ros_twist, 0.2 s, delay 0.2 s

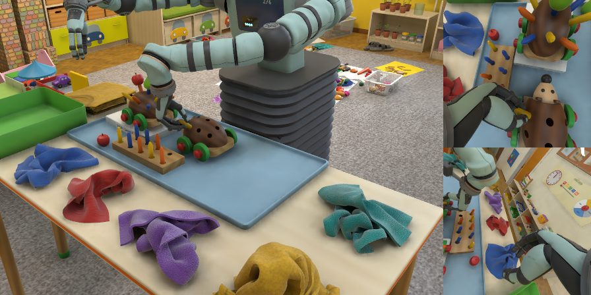R 639 -216 266, -1 0 -100, 77 64 0, 32, tips 13 17 105, 20 61 105, 5 62 106. L 526 51 95, -64 37 -67, -50 46 73, 5, tips 13 -29 104, 20 -48 105, 5 -46 105. Base. Camera 1284 852 609, -66 -58 -47, -65 76 -1

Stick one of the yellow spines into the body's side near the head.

right_twist: {linear: {x: 0.000, y: 0.000, z: 0.000}, angular: {x: 0.00, y: 0.00, z: 0.00}}
right_gripper: {position: 0.032}
right_thumb: {thumb_x: 0.000, thumb_y: 0.000, thumb_z: 0.000}
right_index: {index_x: 0.000, index_y: 0.000, index_z: 0.000}
right_middle: {middle_x: 0.000, middle_y: 0.000, middle_z: 0.000}
left_twist: {linear: {x: 0.000, y: 0.000, z: 0.000}, angular: {x: 0.00, y: 0.00, z: 0.00}}
left_gripper: {position: 0.003}
left_thumb: {thumb_x: 0.000, thumb_y: 0.012, thumb_z: 0.005}
left_index: {index_x: 0.004, index_y: -0.011, index_z: 0.003}
left_middle: {middle_x: 0.000, middle_y: 0.000, middle_z: 0.000}
cmd_vel: {linear: {x: 0.000, y: 0.000}, angular: {z: 0.00}}
